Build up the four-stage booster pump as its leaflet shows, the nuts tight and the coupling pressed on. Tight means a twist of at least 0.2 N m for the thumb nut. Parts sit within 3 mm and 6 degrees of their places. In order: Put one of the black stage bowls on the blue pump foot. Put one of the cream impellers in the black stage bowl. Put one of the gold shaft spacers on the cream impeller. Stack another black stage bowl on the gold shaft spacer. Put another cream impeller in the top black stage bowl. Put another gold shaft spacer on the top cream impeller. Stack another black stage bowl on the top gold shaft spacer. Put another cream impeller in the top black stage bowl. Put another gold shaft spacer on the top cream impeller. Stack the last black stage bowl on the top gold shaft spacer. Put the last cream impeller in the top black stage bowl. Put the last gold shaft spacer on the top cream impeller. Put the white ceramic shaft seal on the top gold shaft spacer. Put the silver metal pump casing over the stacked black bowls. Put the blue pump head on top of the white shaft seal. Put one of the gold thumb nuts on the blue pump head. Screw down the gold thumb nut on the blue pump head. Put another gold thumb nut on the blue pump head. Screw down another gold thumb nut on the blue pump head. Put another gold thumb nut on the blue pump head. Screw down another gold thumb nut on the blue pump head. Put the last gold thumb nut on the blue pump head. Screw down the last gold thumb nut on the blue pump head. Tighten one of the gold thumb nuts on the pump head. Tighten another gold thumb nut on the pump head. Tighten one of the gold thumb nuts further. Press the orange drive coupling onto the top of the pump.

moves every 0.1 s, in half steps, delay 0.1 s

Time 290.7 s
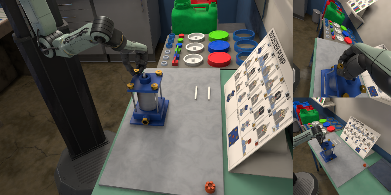C537 R475634474500600500574500568016t520538648i532575650m508572649r486552567e389603495

R498502501500550500500t504519494i497488496
R498502501499536498500t504521493i497487495m499493497
R498502501t505524492i497485495m499492497
R500502500500502500500t505525492
hold
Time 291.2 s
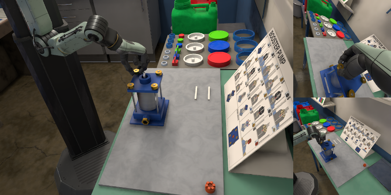C537 R475635474500600500588500547016t519538648i531574650m507572649r486552567e382604500

Rt504519494i498488496m500494497
Rt501506498i499496499m500498499
R504502501t500499500i500500499m500501500
R510502499i500501500
R512502498t500500499m500501500
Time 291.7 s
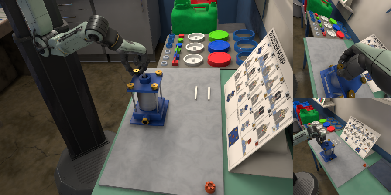C537 R476635474500600500588500547019t519536649i531575650m507572649r486552567e382604500

R514502498t500501499i500502500m500502500
R516502499t500500499i500503500m500504500
R516502499t500498500i500506500m500507501r500499503
R516502499t500495500i500509500m500510501r500499506
Rt500492499i500510500m500512501r500499506
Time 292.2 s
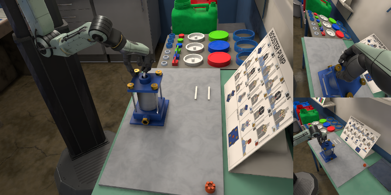C537 R479635474500600500588500547032t519528649i531580650m507578649r486551569e385604498

Rt500490499i500511500m501512500r500499507
Rt501488499i500510500m501511500r500499506
Rt501494500r500498505
Rt500499500
Rt500502501
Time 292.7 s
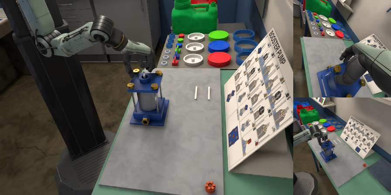C537 R480635474500600500588500547061t520515648i531595650m508595650r486548579e386604498

hold
hold
R496500522
R497500545
R506498548
R521498542
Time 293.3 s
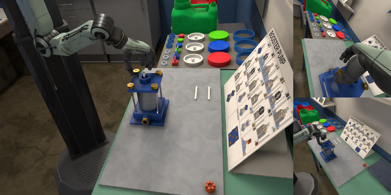C537 R479635480500600500588500547063t519513649i531595650m508595650r486548579e383604499

R536500522t500505499
R547500502t499507499
R542500479t497507499
R528500460t494505499
R503500455500500500500t493500500
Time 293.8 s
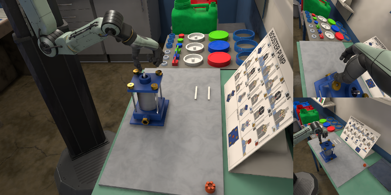C537 R489635482500600500589500547055t524521648i531595650m508595650r486548579e388603497

R479500458t494497500
R463500476t497495501
R457500496t499494501
R465500521t502496501
R478500536t504498500
